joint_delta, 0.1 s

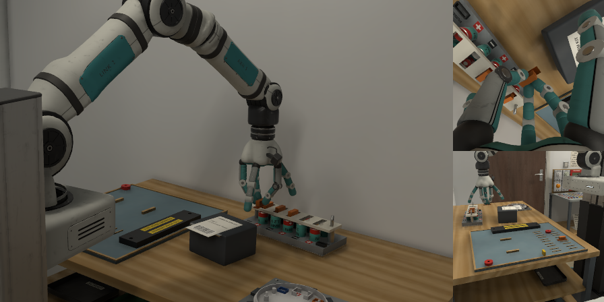R joints 16 46 80 -4 56 -93, 655 -185 117, -5 -4 -100, 19 98 -5, 10, tips 0 -14 147, 98 -32 141, 8 11 147, -7 10 147, -97 -31 141. Torso joints 739. Base. Camera -782 -792 644, 87 43 -26, 45 -89 4

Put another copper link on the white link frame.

R525581359485564497490t500504497i500500500m498496498r502496498l499499500 B500500500
